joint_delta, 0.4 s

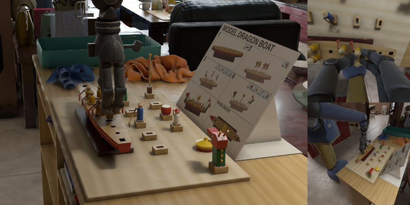R joints 119 41 -123 115 -73 14 -89, 688 -258 121, -2 -6 -100, -35 -93 6, 2, tips 0 -12 176, 15 12 178, -15 13 178. Torso joints 629. Camera 41 -1227 525, 60 73 -32, 78 -62 2

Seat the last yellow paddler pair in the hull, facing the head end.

R492500498500504492501498t500513494i500491496m500491496
